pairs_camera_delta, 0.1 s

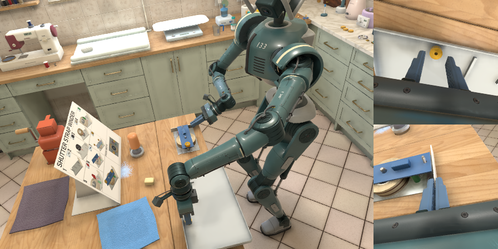R 33 -2 1401, -82 54 22, -18 -59 79, 3. L 2 316 958, 13 78 61, -17 -59 79, 38. Base. Camera 880, -13 -78 -61

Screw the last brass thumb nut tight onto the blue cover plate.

R: position x=+0 y=+0 z=+0 rotation rx=+0.0 ry=+0.0 rz=+0.0 grip=-3 | L: position x=+1 y=+13 z=+10 rotation rx=+0.1 ry=+0.4 rz=+0.2
